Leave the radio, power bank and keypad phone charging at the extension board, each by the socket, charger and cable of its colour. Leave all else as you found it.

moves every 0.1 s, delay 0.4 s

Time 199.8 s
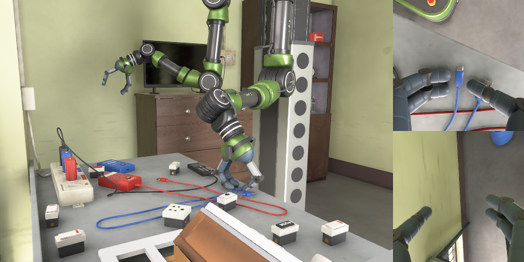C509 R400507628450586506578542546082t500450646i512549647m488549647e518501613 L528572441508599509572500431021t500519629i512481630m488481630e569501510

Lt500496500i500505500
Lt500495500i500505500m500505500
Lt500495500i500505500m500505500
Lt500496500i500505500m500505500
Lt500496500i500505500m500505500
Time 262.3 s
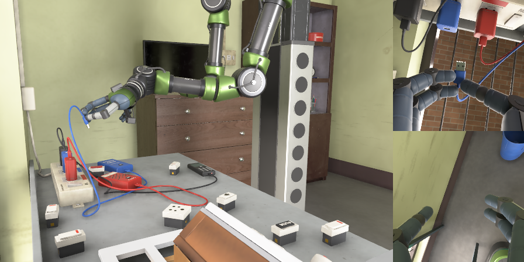C509 R400543627449586506556527578078t500452645i512547647m488547647e521505613 L421526454420538454552507415003t500511628i512488631m488493631e542501507

L500509501
Lt500477480i500521486m500519485
hold
hold
L501502498504500497500t500476479i500522485m500520484
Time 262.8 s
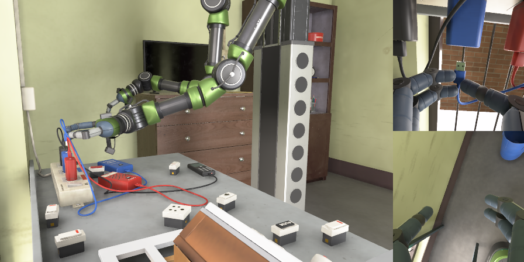C509 R400543627450586506556527578078t500452645i512547647m488547647e521505613 L409537457413511451549500413003t500511628i512488631m488493631e527495507

L500505498508500494500
L500506497510500492500
L500506498510500492500t500476478i500523484m500521484
L500505498508500494500
L500504499t500475477m500522483
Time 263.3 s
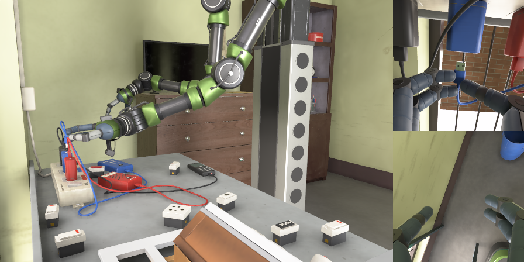C509 R400543627449586506556527578078t500452645i512547647m488547647e521505613 L409539457413512452549501413003t500511628i512488631m488493631e526494507

L500503499502500498500
L500502499
L500502498
L500502497
L500502497
